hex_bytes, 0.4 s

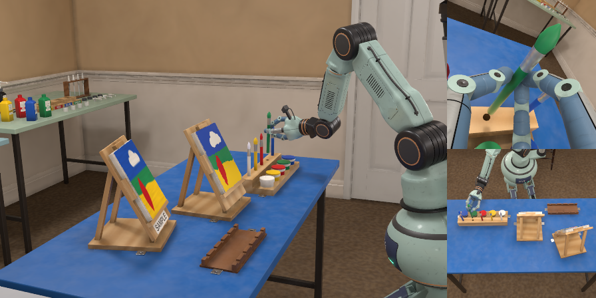R 174 438 1963, -73 20 66, 67 0 74, 8, tips 0 -19 147, 7 4 146, -7 4 146. Base. Camera 608, 0 25 97, 100 1 0

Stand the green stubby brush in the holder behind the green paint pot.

71C7F78508017927FDFFF800800800800800800800800800800800800
